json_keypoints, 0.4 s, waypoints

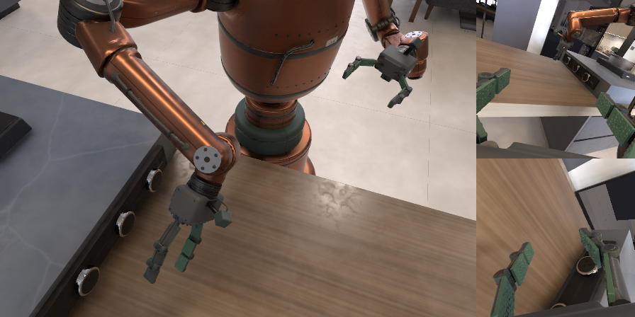R 606 -579 115, 34 -61 -72, 29 -66 70, 82. L 382 73 202, 36 -93 -7, -92 -37 13, 138. Camera 942 -571 815, -59 27 -76, 41 91 0
{"right": {"points": [565.3, -505.8, 201.4, 591.7, -544.9, 79.8, 621.0, -612.4, 151.1]}, "left": {"points": [338.9, 185.1, 209.9, 309.2, 44.6, 211.4, 454.9, 102.4, 191.6]}}

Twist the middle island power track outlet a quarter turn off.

{"right": {"points": [455.4, -498.9, 125.9, 442.7, -587.7, 31.2, 478.7, -627.0, 118.7]}, "left": {"points": [338.9, 185.0, 209.9, 309.2, 44.5, 211.4, 454.9, 102.2, 191.5]}}
